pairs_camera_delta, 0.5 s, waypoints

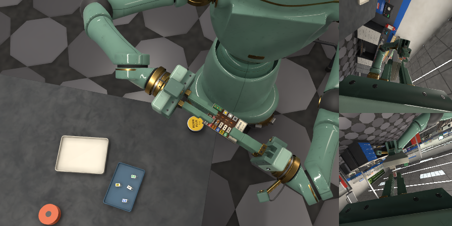R 90 5 715, 84 54 -11, 55 -82 15, 9. L 150 50 746, -84 -54 8, 2 -17 -98, 19. Camera 1747, 0 -40 -92

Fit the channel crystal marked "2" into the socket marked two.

R: position x=+3 y=+2 z=+4 rotation rx=-0.3 ry=+0.1 rz=+0.3 grip=-3 | L: position x=+0 y=-1 z=+0 rotation rx=+0.0 ry=-0.1 rz=+0.0 grip=-19
